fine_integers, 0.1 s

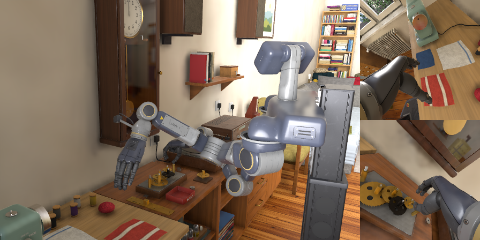R 581 -318 124, 34 -7 -94, 94 -7 34, 27, tips 15 26 124, 23 68 126, 6 68 125, -10 40 66, -21 39 60. L 533 210 248, 12 -11 -99, 3 -99 11, 96, tips 15 12 123, 21 -106 124, 4 -106 125, -13 -107 122, -28 -104 102. Base. Camera -1 1128 709, 34 -91 -24, -94 -35 2
58064,-31826,12364,20950,19209,2997,2694,1532,2628,12437,2335,6823,12571,640,6820,12511,-983,4000,6605,-2138,3897,5953,53293,21019,24823,30277,499,1772,9600,1501,1201,12308,2112,-10567,12423,396,-10620,12530,-1256,-10689,12155,-2815,-10437,10222,0,0,0

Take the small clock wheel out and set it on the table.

58591,-31910,11429,21615,19833,2108,2713,1544,2596,12443,2331,6818,12572,643,6825,12507,-985,4000,6608,-2132,3907,5875,53291,21008,24826,30272,500,1768,9600,1501,1195,12310,2112,-10563,12425,396,-10616,12531,-1257,-10692,12153,-2816,-10436,10223,16,-3,5
